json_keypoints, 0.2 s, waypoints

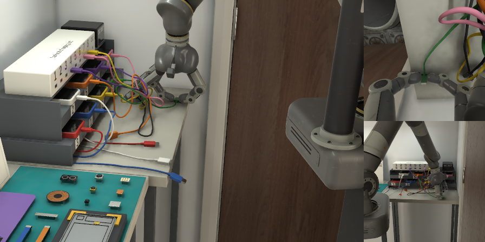R 489 359 858, 20 -6 -98, 37 93 2, 11, tips 0 -18 158, 30 125 157, 0 16 160, -30 125 157. Base. Camera -944 607 1415, 90 -17 -39, -17 -99 4
{"arm": {"points": [464.4, 366.1, 975.6, 482.9, 344.7, 858.0, 494.3, 373.6, 858.6], "thumb": [0.0, -18.5, 157.6], "index": [30.3, 124.9, 156.8], "middle": [0.0, 16.0, 160.3], "ring": [-30.3, 124.7, 157.0]}, "base": [0.0, 0.0, 0.000]}

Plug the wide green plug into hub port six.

{"arm": {"points": [462.7, 362.8, 972.4, 482.9, 344.9, 854.4, 494.3, 374.0, 856.1], "thumb": [0.0, -18.5, 157.3], "index": [30.3, 125.6, 156.2], "middle": [0.0, 15.4, 160.4], "ring": [-30.3, 124.7, 157.2]}, "base": [0.0, 0.3, 0.000]}
